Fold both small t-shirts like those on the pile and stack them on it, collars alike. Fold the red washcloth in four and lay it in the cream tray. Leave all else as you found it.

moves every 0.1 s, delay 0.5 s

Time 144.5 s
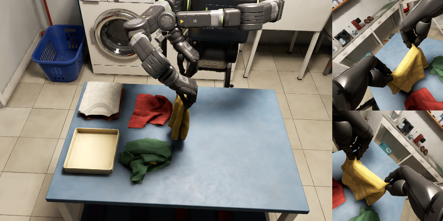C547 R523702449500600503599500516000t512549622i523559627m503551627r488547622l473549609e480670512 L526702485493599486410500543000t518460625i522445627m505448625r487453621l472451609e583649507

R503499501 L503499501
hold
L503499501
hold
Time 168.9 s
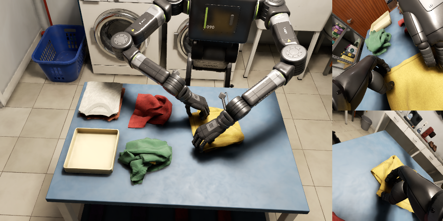C547 R541756481500600500600500508032t515523624i521570625m504571625r487571622l473573609e462699529 L547756441500600500597500524032t515477624i521430625m504430625r488429622l472426609e630686490

hold
hold
hold
R501501501i500499500r500498500l500499500 L502501502t500499500i500501500r500502500l500502500
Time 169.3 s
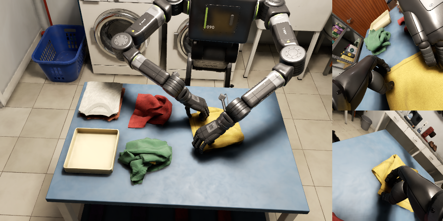C547 R541757481501600500600499508032t515523624i521570625m504570625r487571622l473573609e462700529 L547757441500600500597500524031t515476624i521430625m504430625r488429622l472426609e630686490

R502501501t500504500i500495500m500496500r500494500l500496500 L503501502t500495500i500505500m500504500r500506500l500506500
R503501501 L504501502
R504501501t500504500i500495500m500496500r500494500l500495500 L504501502t500495500i500505500m500504500r500506500l500505500
R504501501t500503500i500495500m500496500r500494500l500495500 L504501502t500495500i500505500m500504500r500506500l500505500
R503501501t500503501i500495500m500496501r500494500l500495500e502497498 L504501501t500495500i500505500m500504500r500506500l500505500
R503501501t500503500i500495500m500497501r500494500l500494500 L504501501t501495500i500506500m500504500r500506500l500505500
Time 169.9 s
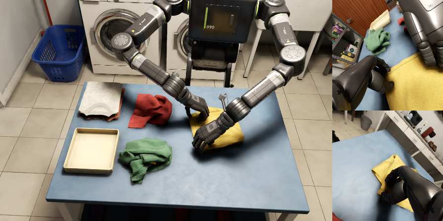C547 R541757481501600500600499508030t515524624i521569625m504569625r487569622l472572609e462700529 L547757441501600500597500524029t515475624i521432625m504430625r488431622l472429609e630686490

R503501501t500505500i500495500m500496501r500494500l500494500 L504502502t500495500i500506500m500504501r500506500l500504500
R503501501t500506500i500495500m500495500r500494500l500494500 L504502502t500494500i500506500m500504501r500506500l500505500
R503501501i500494500m500495500r500494500l500494500 L504502502t500494500i500507500m500505500r500506500l500505500
R503501501t500506500i500494500m500495500r500494499l500494500 L504502502t500493499i500508499m500507499r500506499l501505500
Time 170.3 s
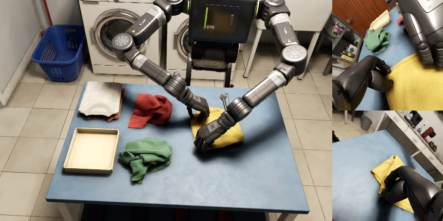C547 R543757481500600500600500508019t515528625i521562625m504563625r487560622l472565609e462700528 L549757441500600500597500524017t515469625i521439626m504436625r488440622l472437609e631686490

Rt500507499i500493499m500495500r500494499l500494500 L504502502t500492499i500510498m500507499r500506499l501505500
R501501501t501508499i500493499m500495500r500495500l500494500 Lt501492499i499506498m500506499r500505500l500505500
Rt501504499i500493499m500495500l501495500 Lt501493500m500506500l500504500
Ri500497499m500494500 Lt501497499m500505500l500504500
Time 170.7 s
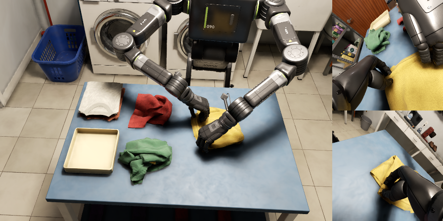C547 R544757481500600500600500508010t515533625i521557626m504558625r487554622l472558610e463699527 L549757442500600500597500524010t515466625i521442627m504440626r487446622l472442609e632686490

Rm500494499 Li500503499m500506499
Rt502514496i499492497m500497498 Lt501488496i500507498m500504498l500502500
Rt504532487i498484493m501494495 Lt504470487i499516493m501508495
Rt507546476i497476488m501490493 Lt506456475i498524488m501512492
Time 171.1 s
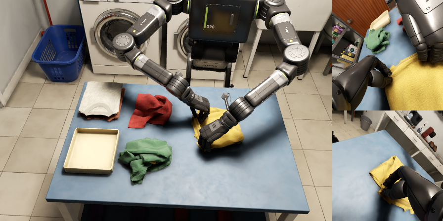C547 R544757481500600500600500508004t514534625i521553627m504553626r487548622l472550610e463699527 L550757442500600500597500524000t514461626i521446626m504446626r487453622l472448609e633686490

Rt508550471i496476486m501488493 Lt507452470i497526486m501514492
L502502501
Ri496475486m502487493
hold
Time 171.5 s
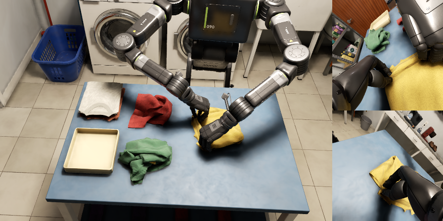C547 R544757481500600500600500508001t514533625i522548625m504550625r487547622l473549610e463699527 L550757442500600500597500524000t515461625i522447626m504448626r487453622l472451609e633686490

R501501501 L502501501
R501498501 L502499501
R501495502 L502495501500501500500
R502490502 L503490501i497528485
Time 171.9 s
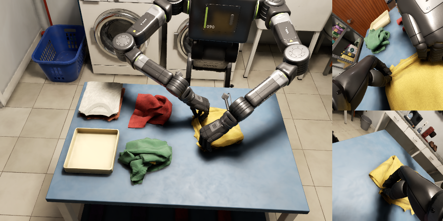C547 R544757481500600500600500508000t513538624i522550626m502551625r487547622l473549610e463699527 L550757442500600500597500524000t515458625i521446626m505449625r487453622l472451609e633686490

R503485501 L504484501500502500500
R505480501 L505479501
R506477501 L506477501500502500500
R507476501 L508476500500502500500
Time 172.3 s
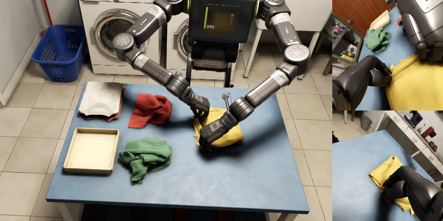C547 R544756481500600500600500508000t512540624i522550626m501551625r487547622l473549610e463699527 L550756442500600500597500524000t515458625i521446626m505449625r487453622l472451609e634685490

R508477501 L509476501500502500500e508487500
R510477502 L510476501500502500500e508485500
R512478502 L511477501500502500500
R513478502e506488492 L513479502
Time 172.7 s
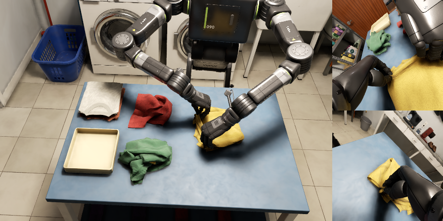C547 R545750481500600500600500508000t512540624i522550626m501551625r487547622l473549610e463696526 L552749442500600500598500521000t515458625i522446626m505448625r487453622l472451609e636682490

R514480503 L514480502500502500500
R516480503 L515480503
R518482504 L515481503
R518482504 L516483503500501500500
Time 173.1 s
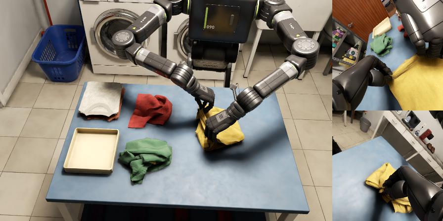C547 R549741482500600500600500508000t512540624i522550626m501551625r487547622l473549610e464693524 L555741442500600500598500519000t515458625i522446626m505448625r487453622l472451609e640677490

R518484504 L516484503
R516486504 L514487503500501500500
R514489503 L512489503500501500500
R510492503 L509492502
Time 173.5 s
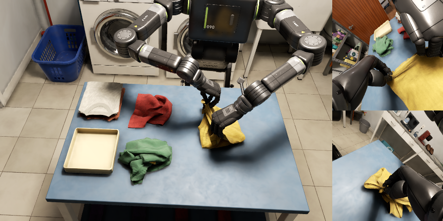C547 R556733482500600500600500508000t512540624i522550626m501551625r487547622l473549610e467689521 L562733442500600500599500517000t515458625i522446626m505448625r487453622l472451609e645673491

R507494502 L507494502
R504497502
hold
R500499501 L500498501
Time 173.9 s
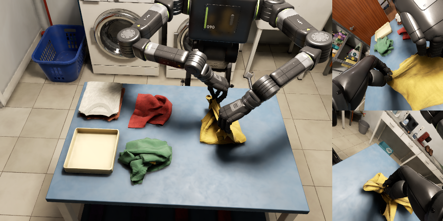C547 R561729483500600500600500508000t512540624i522550626m501551625r487547622l473549610e471686518 L566728443500600500599500516000t515458625i522446626m505448625r487453622l472451609e651671493

hold
hold
hold
R498501501 L498500501
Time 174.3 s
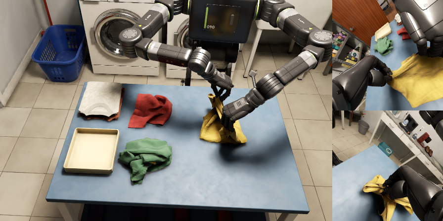C547 R563727484500600500600500508000t512540624i522550626m501551625r487547622l473549610e473686517 L568727443500600500599500515000t515458625i522446626m505448625r487453622l472451609e652671493

R495504501 L496501502
R491508501 L494502503
R489511501 L492502504
R486515502e491506507 L490504505
R484517502e489506509 L490505505
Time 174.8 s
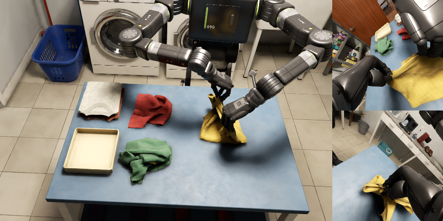C547 R563727484500600500600500508000t512540624i522550626m501551625r487547622l473549610e472686517 L568727443500600500599500515000t515458625i522446626m505448625r487453622l472451609e652671493

R483518501 L490507506
R483518500 L490506506
R483520500 L491508506e495501499
R483520500 L492507506e494501498
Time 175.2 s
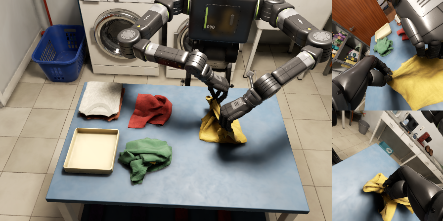C547 R559732484500600500600500508000t512540624i522550626m501551625r487547622l473549610e470688519 L565728444500600500599500515000t515458625i522446626m505448625r487453622l472451609e650671493

R484520501 L493508506e496502499
R485519500 L494509507e495504498
R485520500 L495510507e497504499
R486520500 L495510507
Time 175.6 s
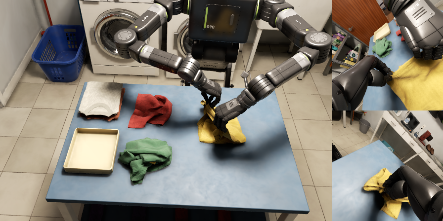C547 R552739483500600500600500508000t512540624i522550626m501551625r487547622l473549610e465691523 L561732446500600500599500515000t515458625i522446626m505448625r487453622l472451609e648672492

R487518500 L496509506
R490514499 L497508505
R492511500 L498505504
R495508500 L500504504
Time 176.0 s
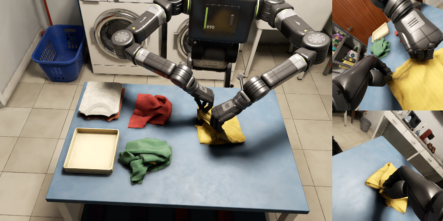C547 R546748483500600500600500508000t512540624i522550626m501551625r487547622l473549610e462695526 L559736448500600500599500515000t515458625i522446626m505448625r487453622l472451609e647673492

R497504501
L501500501
hold
hold
